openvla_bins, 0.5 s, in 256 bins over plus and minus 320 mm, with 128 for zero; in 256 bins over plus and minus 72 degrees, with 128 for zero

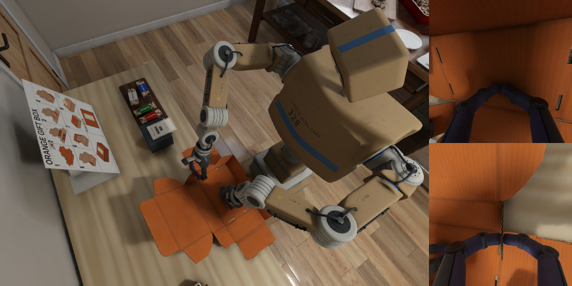R -80 136 904, -23 73 65, -59 -63 50, 0, tips 0 -5 128, 0 10 128. L 40 230 904, -29 28 92, 47 88 -12, 1, tips 0 7 144, 0 -10 147. Base. Camera 1781, 6 -47 -88

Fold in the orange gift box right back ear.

140 125 138 123 121 132 0 128 128 128 128 128 127 128 128 128 128 128 128 62 128 128 128 128 128 128 128 128 128
